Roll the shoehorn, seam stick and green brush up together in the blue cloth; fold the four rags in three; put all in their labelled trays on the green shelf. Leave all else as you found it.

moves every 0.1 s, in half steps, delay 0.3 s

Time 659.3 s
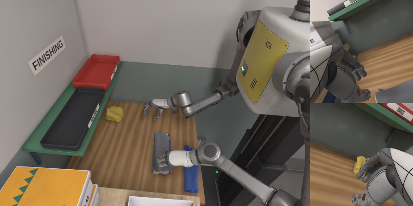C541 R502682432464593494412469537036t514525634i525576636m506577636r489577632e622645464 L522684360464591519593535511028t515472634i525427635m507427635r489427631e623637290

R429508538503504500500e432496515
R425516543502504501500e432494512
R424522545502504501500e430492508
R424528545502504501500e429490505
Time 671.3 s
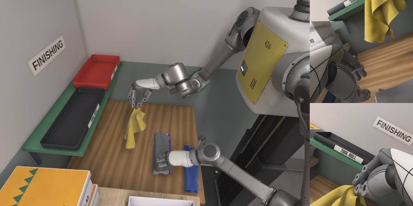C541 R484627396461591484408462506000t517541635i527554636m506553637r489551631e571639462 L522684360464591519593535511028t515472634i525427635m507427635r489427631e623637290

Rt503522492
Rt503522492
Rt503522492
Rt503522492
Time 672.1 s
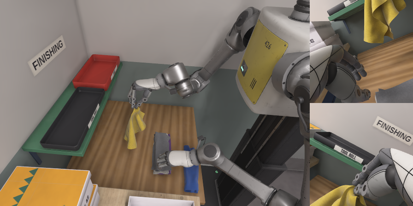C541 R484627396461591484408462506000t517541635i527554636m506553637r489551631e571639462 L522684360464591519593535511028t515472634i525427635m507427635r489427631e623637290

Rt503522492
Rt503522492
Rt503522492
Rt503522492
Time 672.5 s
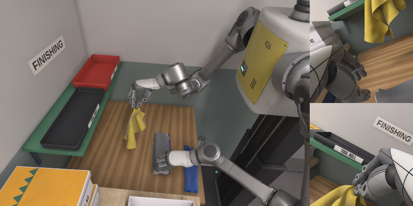C541 R484627396461591484408462506000t517541635i527554636m506553637r489551631e571639462 L522684360464591519593535511028t515472634i525427635m507427635r489427631e623637290

Rt503522492 L496492499504500498500t500499500i500501500m500501500r500501500
Rt503522492 L487476494512502494500e477496477
Rt503522492 L478464493517502491500e466492466
Rt503522492 L475460490520502490500
Rt503522492 L475458493520502490500
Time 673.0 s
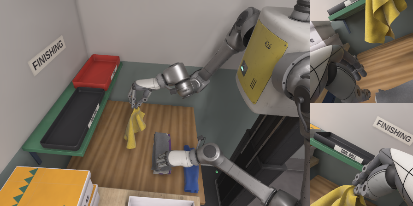C541 R484627396461591484408462506000t517541635i527554636m506553637r489551631e571639462 L521684360464591520593534512028t515471634i525427635m507427635r489427631e623637289

Rt503522492 L478460495519504492500
Rt503522492 L477460497519504492500
Rt503522492 L477462497520502490500
Rt503522492 L477460497520502490500
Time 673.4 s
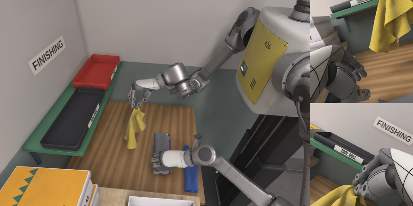C541 R484627396461591484408462506000t517541635i527554636m506553637r489551631e571639462 L517676359471590533596526514027t515471634i525428635m507428635r489428631e616635282

Rt503522492 L477460500517502491500
Rt503522492 L478458503515502494500e454484471
Rt503522492 L478458505515502494500e453484473
Rt503522492 L477456507515504494500e455484477
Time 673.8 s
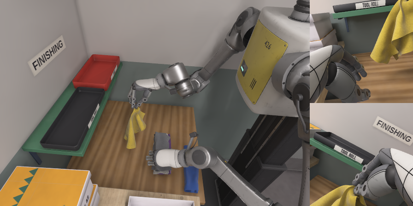C541 R484627396461591484408462506000t517541635i527554636m506553637r489551631e571639462 L511667358478585548597516515026t515471634i525428635m507428635r489428631e609633276

Rt503522492 L477456507516504492500e456486481
Rt503522492 L479460507516502492500e461486482
Rt503522492 L484464508516502492500
Rt503522492 L485470506515502494500
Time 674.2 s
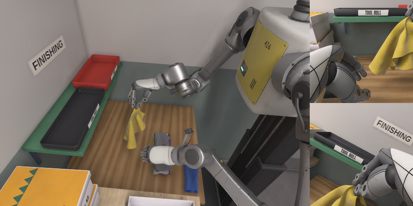C541 R484627396461591484408462506000t517541635i527554636m506553637r489551631e571639462 L506658360484580557598510515026t515471634i525428635m507428635r489428631e600629270

Rt503522492 L489480504516502492500
Rt503522492 L495488503512502494500
Rt503522492
Rt503522492 L502498501503500500500
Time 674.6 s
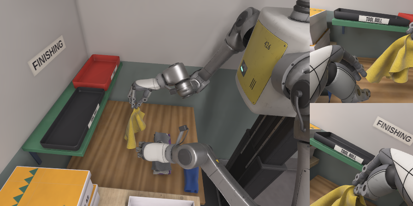C541 R484627396461591484408462506000t517541635i527554636m506553637r489551631e571639462 L502652361489574567599503514026t515471634i525428635m507428635r489428631e593626267

Rt503522492
Rt503522492
Rt503522492
Rt503522492
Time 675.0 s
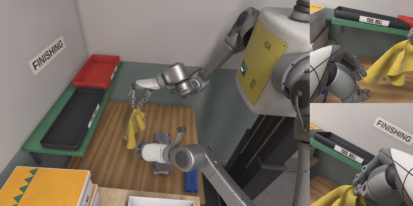C541 R484627396461591484408462506000t517541635i527554636m506553637r489551631e571639462 L502651361491571570599500513026t515471634i525428635m507428635r489428631e592625265

Rt503522492
Rt503522492
Rt503522492 L505498504
Rt503522492
Rt503522492
Rt503522492
Rt503522492
Rt503522492 L500496503t500498500i500501500m500502500r500502500
Rt503522492 L486480504504504501500t501495500i500505500m500505500r500505500
Rt503522492 L471464508509508502500t500499500i500501500m500501500
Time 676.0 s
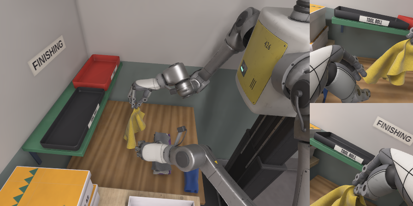C541 R484627396461591484408462506000t517541635i527554636m506553637r489551631e571639462 L502651362491570570599500513026t515471634i525428635m507428635r489428631e592625266

Rt503522492 L463456511512510501500t501493498i500504499m500502499
Rt503522492 L462458516513510500500t500498500i500502500m500502500
Rt503522492 L465462518513512500500t500496499i500503499m500502499
Rt503522492 L468468518513512500500t500492498i499505499m500503499
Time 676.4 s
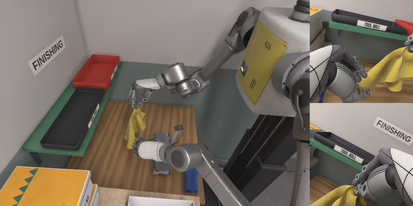C541 R485627396461591484408462506000t517541635i527554636m506553637r489551631e571639462 L498646363493567573600500510021t516468634i525431635m507431635r489432631e588624264

Rt503522492 L471474520514510501500t500502500i500499500m500499500
Rt503522492 L473482522513510503500t500498499i500501500m500501500
Rt503522492 L475488526t500493498i500504499m500502500
Rt503522492 L475492531503502500500t501487496i499507498m500504499
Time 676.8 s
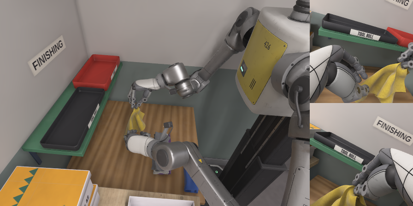C541 R484627396461591484408462506000t517541635i527554636m506553637r489551631e571639462 L490639367500560580600499501010t517461633i524436634m507434634r489433631e577618262

Rt503522492 L477494538t500490497e462510529
Rt503522492 L479494542t498510503i501494502m500498501e464512533
Rt503522492 L486494540e471514533
Rt503522492 L491496537e480516532
